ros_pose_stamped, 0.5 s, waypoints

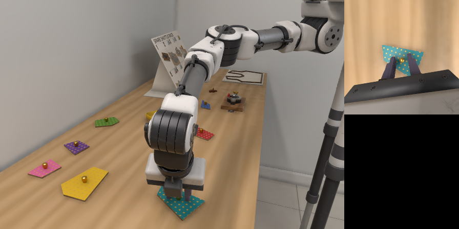R 456 539 821, 11 -42 -90, -96 -28 1, 30. Base. Camera 259 989 1217, 40 -83 -39, -90 -44 2
pose: {position: {x: 0.4561, y: 0.5392, z: 0.8214}, orientation: {x: 0.781, y: -0.583, z: 0.176, w: 0.138}}
gripper: {position: 0.0303}
base: {forward: 0.0000, left: 0.0000, turn_left: 0.000}

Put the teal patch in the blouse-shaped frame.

pose: {position: {x: 0.4561, y: 0.5392, z: 0.8216}, orientation: {x: 0.781, y: -0.583, z: 0.176, w: 0.138}}
gripper: {position: 0.0003}
base: {forward: -0.0002, left: -0.0002, turn_left: 0.000}
